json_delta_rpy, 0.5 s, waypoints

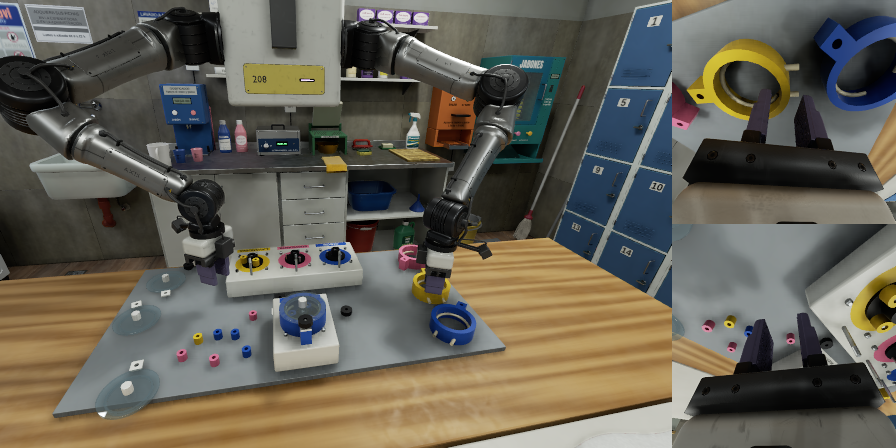R 379 -185 106, 0 0 -100, -86 52 0, 31. L 440 315 67, 0 0 -100, 91 -42 0, 30. Base. Camera 1000 -38 504, -89 18 -42, 19 98 2

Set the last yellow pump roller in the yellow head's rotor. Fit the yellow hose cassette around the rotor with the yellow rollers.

{"right": {"position": {"x": 88.4, "y": -34.6, "z": -42.5}, "rotation": {"roll": 0.1, "pitch": -0.4, "yaw": -18.1}}, "left": {"position": {"x": 0.3, "y": 0.1, "z": -0.3}, "rotation": {"roll": 0.1, "pitch": 0.1, "yaw": 0.1}}, "base": {"forward": 0.0, "left": 0.4, "turn_left": 0.0}}
